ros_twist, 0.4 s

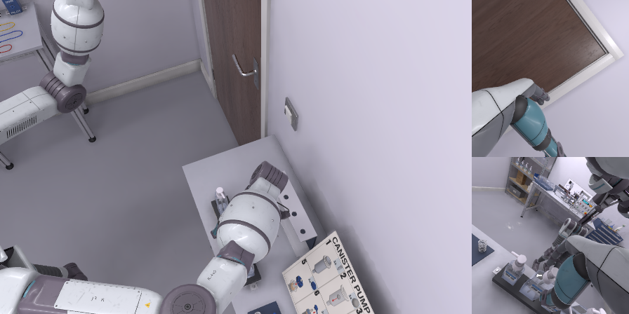R 594 -398 171, 0 2 -100, -96 27 1, 58, tips 21 19 153, 34 97 154, 9 97 154. L 822 49 768, 30 -96 -1, -96 -30 -2, 119, tips 21 14 152, 30 -130 154, 6 -130 154. Camera 312 -803 1458, 31 41 -86, 75 -66 -5

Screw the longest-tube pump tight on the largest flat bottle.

right_twist: {linear: {x: -0.002, y: 0.001, z: 0.001}, angular: {x: 0.01, y: 0.00, z: 0.71}}
right_gripper: {position: 0.058}
right_thumb: {thumb_x: 0.000, thumb_y: 0.000, thumb_z: 0.000}
right_index: {index_x: 0.000, index_y: 0.000, index_z: 0.000}
right_middle: {middle_x: 0.000, middle_y: 0.000, middle_z: 0.000}
left_twist: {linear: {x: 0.000, y: 0.000, z: 0.000}, angular: {x: 0.00, y: 0.00, z: 0.00}}
left_gripper: {position: 0.119}
left_thumb: {thumb_x: 0.000, thumb_y: 0.000, thumb_z: 0.000}
left_index: {index_x: 0.000, index_y: 0.000, index_z: 0.000}
left_middle: {middle_x: 0.000, middle_y: 0.000, middle_z: 0.000}
